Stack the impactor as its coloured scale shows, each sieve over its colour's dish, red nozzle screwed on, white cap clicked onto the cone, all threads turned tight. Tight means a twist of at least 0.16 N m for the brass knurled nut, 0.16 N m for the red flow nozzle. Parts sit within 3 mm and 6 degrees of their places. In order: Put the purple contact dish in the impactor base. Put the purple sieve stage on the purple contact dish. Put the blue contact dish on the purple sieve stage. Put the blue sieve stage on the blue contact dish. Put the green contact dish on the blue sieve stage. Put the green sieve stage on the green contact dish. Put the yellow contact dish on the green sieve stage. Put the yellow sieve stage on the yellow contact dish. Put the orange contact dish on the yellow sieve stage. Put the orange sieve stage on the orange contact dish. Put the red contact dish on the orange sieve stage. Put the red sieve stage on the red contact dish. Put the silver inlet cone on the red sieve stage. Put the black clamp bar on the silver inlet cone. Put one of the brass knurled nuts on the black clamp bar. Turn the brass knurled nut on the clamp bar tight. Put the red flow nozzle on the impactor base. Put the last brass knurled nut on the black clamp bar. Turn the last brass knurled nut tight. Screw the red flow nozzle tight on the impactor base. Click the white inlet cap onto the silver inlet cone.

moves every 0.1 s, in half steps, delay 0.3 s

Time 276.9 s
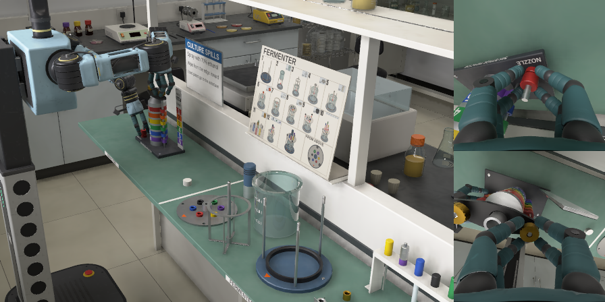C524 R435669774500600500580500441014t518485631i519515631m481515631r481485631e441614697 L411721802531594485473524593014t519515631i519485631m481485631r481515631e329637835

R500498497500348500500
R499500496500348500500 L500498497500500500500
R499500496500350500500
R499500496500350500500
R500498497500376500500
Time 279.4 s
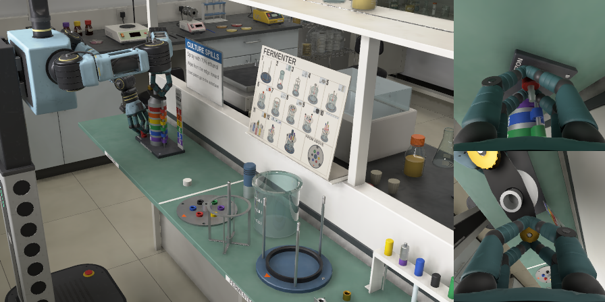C524 R435669774500600500600500499000t520497630i519504630m481504630r481498630e441614697 L411721802531594485568489572000t519500628i519494631m481496630r481506630e331634836

R499498496500650500500 L499498499547642476500
R499498496501650499500 L500498497547642476500i500542464
R499498496500650500500 L500498497547640476500
R499498496500650500500 L500498497547640476500e518478499
R499496496500650500500 L499498496547640479500
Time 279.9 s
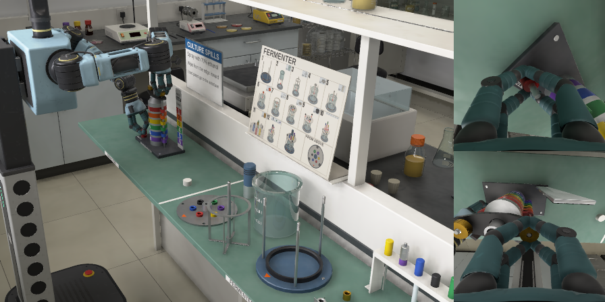C524 R435669774500600500546500411000t520496630i519504630m481504630r481498630e441613697 L411721802531594485591466475000t519499627i519492632m481496629r481505630e333630836

R499496496501650499500 L499498496547640479500
R499496496501652499500 L499500496544634479500
R499498496500652500500e497490503 L497500497532596484500
R499498496500652500500 L497500497518554490500
R499496496500650500500
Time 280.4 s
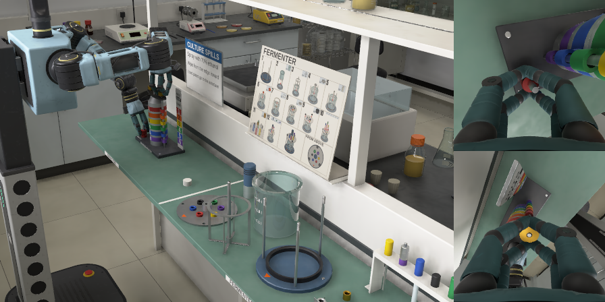C524 R435669774500600500444500417000t520496630i519504630m481504630r481498630e441612697 L411721802530594485519478404000t520498627i519494631m481496629r481505630e336626836

R499496496500650500500m500462467
R499496496500650500500
R499496496500650500500 Lt498480486
R499496496500650500500 Li500542463
R499496496500644500500
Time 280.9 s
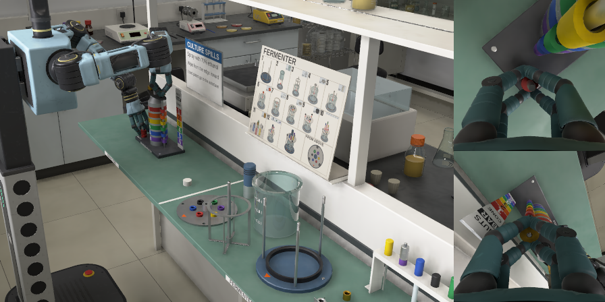C524 R436669774500600500401500510000t520497630i519504630m481504630r481498630e440610697 L411721802530594485485489402000t520498626i519492632m481496629r481505630e337625836

R499496496500604500500
hold
Rm500461466
R497496497501506499500t499526482
Ri500461466
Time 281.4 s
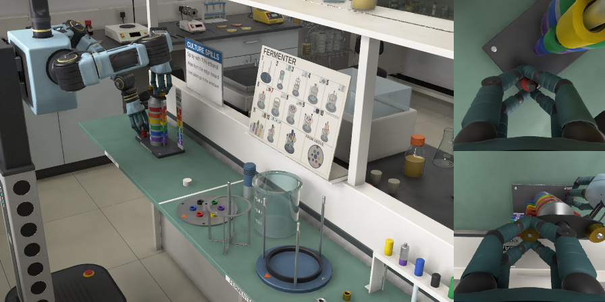C524 R436669774500600499450500587000t520498629i519504630m481505631r481499630e440609697 L411721802530594485485489402000t520498626i519492633m481496629r481505630e336625836

hold
hold
R497498497501494501500t498523484i500463470m500464471r500533472 L500500497499494501500t499483489i500540467m500532474r500465471
R497498497501490501500t499510493i500479485m500480486r500517487 L500500497497490500500t499496497i500524483m500517488r500480486
R497498497500488500500t499494500i500500497m500502498r500495499 L500502497496488501500t499511503i500502496m500497499r500501498
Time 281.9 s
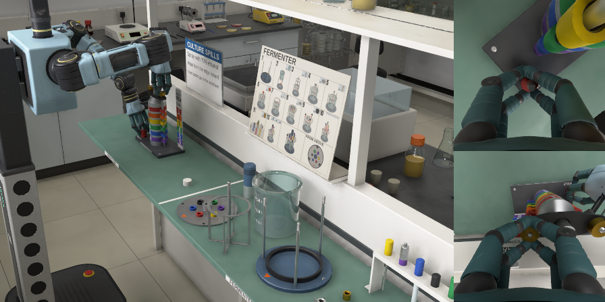C524 R436669774500600500455500589000t520498629i519505631m481505631r481499630e440608697 L411721802530594485485489402000t520498626i519492633m481496629r481505630e336625836

R497498497500480500500t499486503i500509500m500510501r500486502 L499502499494480503500t499517505i500494499m500489502r500510501
R497498497500444500500i500510501m500513502r500485503 L497500497483446509500i500494499
R497498494500400500500t499490502i500511502m500513502r500486502 L497500494470406516500t499512504m500491502e493510501
R499500496500368500500t499497501i500506501m500506501r500493501 L499498496460376520500t499506502
R500500497500356500500t499499500i500502500m500501500r500499500 L500500497456364521500t499501500m500498500
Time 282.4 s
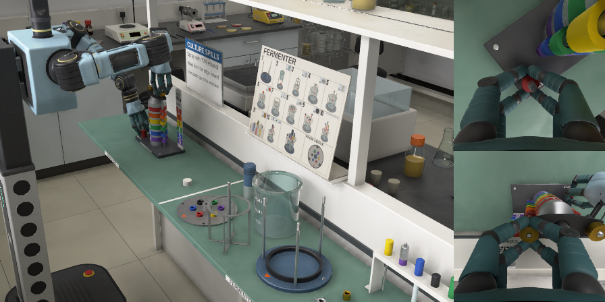C524 R435669774500600500447500585003t519490630i519509630m481508630r481492630e440609697 L411721802530594485494486401003t520509629i519489631m481491630r481510630e336625836

R500500497500352500500t500501500 L500500500456362521500
R500500497500350500500i500499500m500498500r500502500 L499500499456360521500e489518500
R499498496500350500500 L499498499455360523500t500499500
R499498496500350500500 L499498496453360521500
R499500496501350499500 L500498497453360521500e493516499
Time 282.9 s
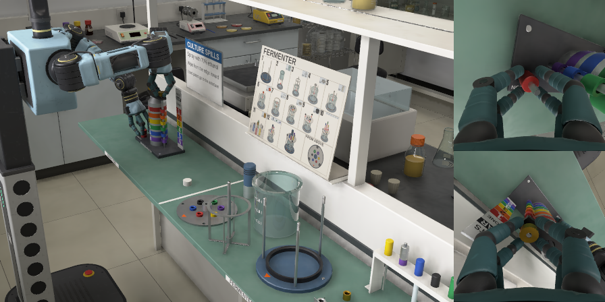C524 R435669774499600500400499508015t518485631i519516631m481516631r481484631e441611697 L411721802530594485572467439015t518516631i519485631m481485631r481515631e334629836

R500500497501348499500 L500498497455360523500
R500500497500348500500 L500498497455358523500
R500498497500350500500 L497500497455358523500
R499498499500350500500 L499500499455360523500e493514499
R497498497500350500500 L499498499455360523500
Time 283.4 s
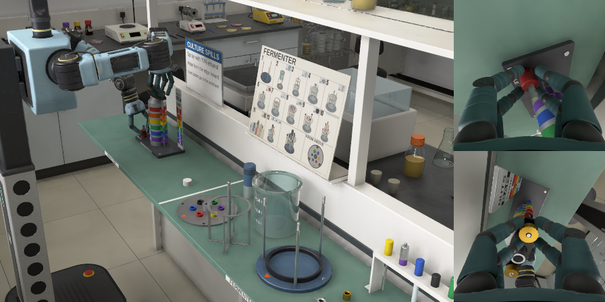C524 R435669773500600500446500416014t519485631i519515631m481515631r481485631e441612697 L411721802531594485589477539014t518515631i519485631m481485631r481515631e332632836

R497500497500348500500 L500498497455360523500
R499500496500350500500 L500498497455360523500
R500500497500350500500 L500498497453360521500
R500498497500350500500 L499500499456366521500e494514497
R500498497500350500500 L497500497469404514500
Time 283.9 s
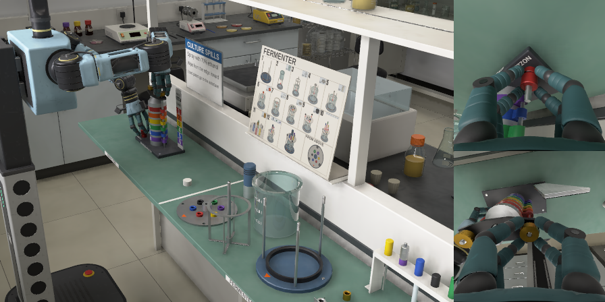C524 R435669774500600499549499413014t519485631i519515631m481515631r481485631e441614697 L411721802531594485513511599014t518515631i519485631m481485631r481515631e330636836

R499498496501348501500 L500498497483446509500
R499498496501348501500 L499498496
R499500496501348501500
R500500497500350500500
R500500497500350500500
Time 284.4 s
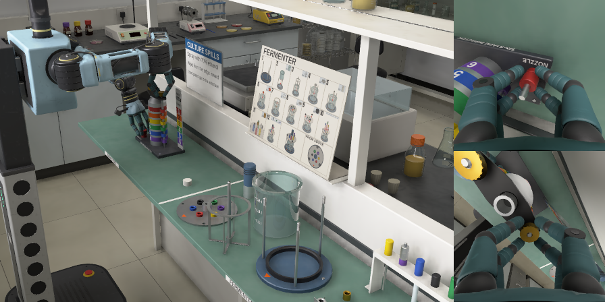C524 R435669774500600500600500502014t519485631i519515631m481515631r481485631e441615697 L411721802531594485444530577014t518515631i519485631m481485631r481515631e328639835

R499498499500350500500
R499498499500358500500
R500498497500398500500
R499498496500444500500
hold
